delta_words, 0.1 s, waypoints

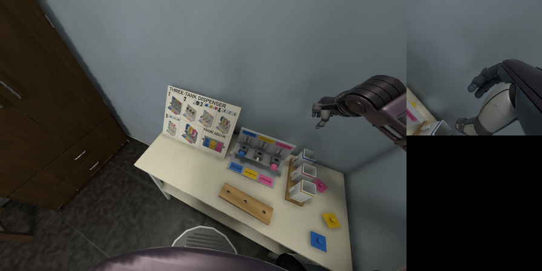R 384 354 341, 15 99 1, 30 -6 95, 39, tips 13 14 105, 20 65 105, 5 65 106, -8 34 55, -18 33 50. Base. Head 7 52. Camera 729, 0 79 61, 100 0 0

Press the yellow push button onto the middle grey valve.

R left 1 tipaway 0 open 1t500500500i501500500m500500500r500500500l500500499 B489469500
